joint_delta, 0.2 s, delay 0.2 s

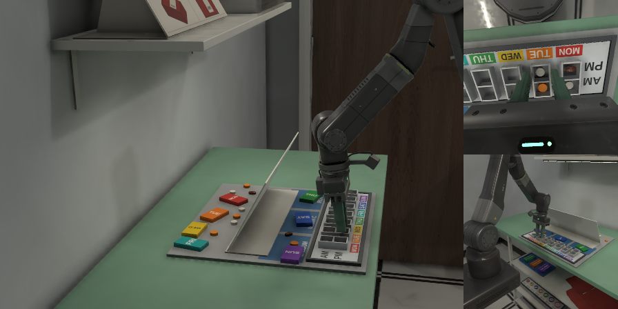R joints -15 37 100 3 50 13, 457 45 49, -14 0 -99, 1 100 0, 33. Torso joints 441. Base. Camera 350 1448 645, 24 -93 -29, -97 -24 -3

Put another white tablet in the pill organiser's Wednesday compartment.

R506468469489546503492 B500500500
